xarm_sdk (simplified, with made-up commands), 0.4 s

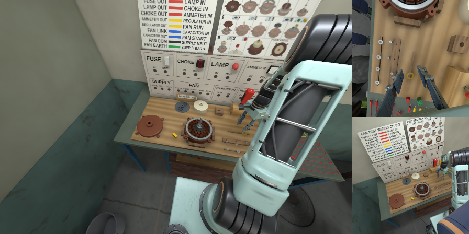R 485 -182 114, -1 0 -100, 90 44 -1, 46. Base. Camera -6 149 721, 61 12 -78, 19 -98 0
arm.set_servo_cartesian([485.2, -181.6, 114.2, -179.6, -0.2, 115.9])
arm.set_gripper_position(286)
base.move(0.0, 0.0, 0.0)

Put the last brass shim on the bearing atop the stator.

arm.set_servo_cartesian([491.9, -226.3, 75.0, -179.9, 0.2, 110.9])
base.move(-0.1, 0.2, 0.0)
